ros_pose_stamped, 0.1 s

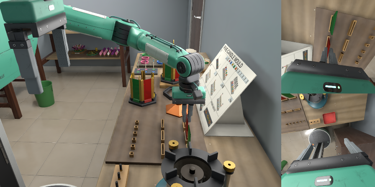R 404 -298 433, 0 0 -100, 0 -100 0, 110. L 697 51 109, 0 0 -100, -100 1 0, 7. Base. Camera 594 -660 575, -8 89 -45, 100 7 -3
right_pose: {position: {x: 0.4037, y: -0.2979, z: 0.4330}, orientation: {x: -1.000, y: 0.000, z: 0.001, w: 0.001}}
right_gripper: {position: 0.1100}
left_pose: {position: {x: 0.6973, y: 0.0513, z: 0.1089}, orientation: {x: -0.705, y: 0.709, z: -0.003, w: 0.000}}
left_gripper: {position: 0.0071}
base: {forward: 0.0000, left: 0.0000, turn_left: 0.000}

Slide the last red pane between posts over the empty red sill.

right_pose: {position: {x: 0.4036, y: -0.2979, z: 0.4330}, orientation: {x: -1.000, y: 0.000, z: 0.001, w: 0.000}}
left_pose: {position: {x: 0.6980, y: 0.0516, z: 0.1087}, orientation: {x: -0.705, y: 0.709, z: -0.003, w: 0.000}}
left_gripper: {position: 0.0000}
base: {forward: 0.0000, left: 0.0001, turn_left: 0.000}
